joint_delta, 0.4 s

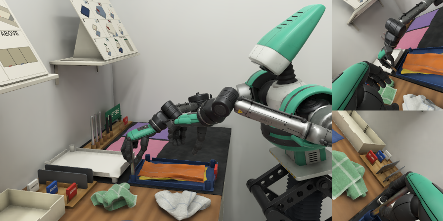R joints 88 14 -75 85 31 -73 62, 645 66 91, 23 4 -97, 96 16 23, 8, tips 14 34 125, 23 54 125, 6 59 126, -10 42 58, -22 41 53. L joints 76 90 -47 117 121 -58 -29, 470 255 211, 14 -21 -97, -57 78 -26, 41, tips 15 -19 124, 21 -75 125, 4 -75 125, -13 -75 122, -28 -77 110. Torso joints 169. Base. Camera 582 1177 556, -5 -97 -25, -100 5 0

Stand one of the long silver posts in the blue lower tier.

R499499500494503503497514t500493499i500509500m500507499r500499505l501498503 L500498500498499499500501t500500500i500501500m500500500r500501500l500500500
